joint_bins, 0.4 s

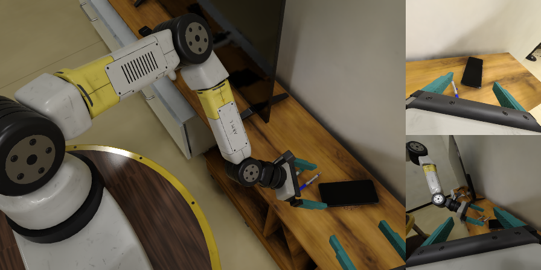R joints 44 76 8 86 55 68 22, 572 -201 714, 26 92 -28, 96 -29 -7, 110. L joints 24 97 26 98 160 48 -50, 645 -25 553, 71 -39 -59, -48 -88 0, 110. Camera 214 -241 1523, 22 48 -85, 84 -53 -8

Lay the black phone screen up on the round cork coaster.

128 128 128 128 128 128 128 255 130 126 127 133 128 131 128 255
